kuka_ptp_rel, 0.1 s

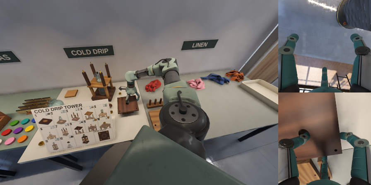R joints 78 71 -105 85 111 -74 126, 435 -507 78, 0 3 -100, -1 -100 -3, 84, tips 0 -50 146, 44 25 146, -43 25 146. L joints 110 26 67 127 32 109 79, 95 538 374, 0 0 -100, 0 -100 0, 142, tips 0 82 147, 71 -41 147, -71 -41 147. Torso joints 415. Base. Head -57 43. Camera 71 -70 695, 40 -61 -69, -84 -55 0

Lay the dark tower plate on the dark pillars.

R: PTP_REL {A1 2.91, A2 1.44, A3 1.08, A4 0.41, A5 2.51, A6 -5.02, A7 0.84}
R: GRIP(69.1)
